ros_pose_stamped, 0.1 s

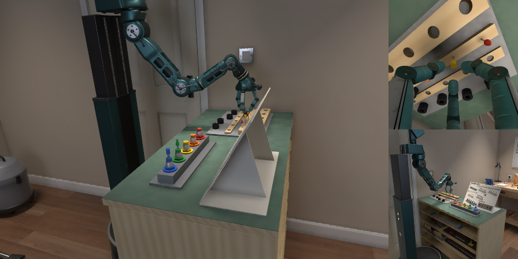R 574 138 967, 0 -1 -100, -88 -48 0, 31, tips 0 -24 152, 20 12 152, -21 12 152. Base. Camera 905 -1141 1332, -41 85 -33, 91 42 -7
pose: {position: {x: 0.5740, y: 0.1380, z: 0.9665}, orientation: {x: 0.859, y: -0.512, z: 0.002, w: 0.004}}
gripper: {position: 0.0315}
thumb: {thumb_x: 0.0000, thumb_y: -0.0242, thumb_z: 0.1522}
index: {index_x: 0.0205, index_y: 0.0118, index_z: 0.1520}
middle: {middle_x: -0.0209, middle_y: 0.0121, middle_z: 0.1523}
base: {forward: 0.0000, left: 0.0000, turn_left: 0.000}

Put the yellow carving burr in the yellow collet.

pose: {position: {x: 0.5738, y: 0.1375, z: 0.9673}, orientation: {x: 0.860, y: -0.510, z: 0.001, w: 0.000}}
gripper: {position: 0.0312}
thumb: {thumb_x: 0.0000, thumb_y: -0.0243, thumb_z: 0.1522}
index: {index_x: 0.0204, index_y: 0.0122, index_z: 0.1520}
middle: {middle_x: -0.0202, middle_y: 0.0121, middle_z: 0.1523}
